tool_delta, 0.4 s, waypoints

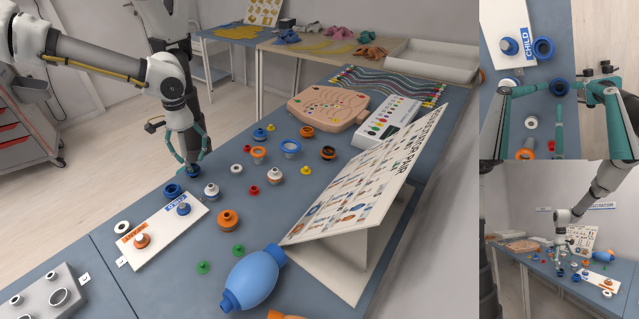R -185 483 534, 0 100 0, -16 0 99, 54, tips 0 -33 200, 29 17 199, -29 17 200. Base. Camera 540, -4 67 74, 100 6 0

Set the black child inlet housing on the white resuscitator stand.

R501500518499500502485t500508500i493496500m508495500 B500500500
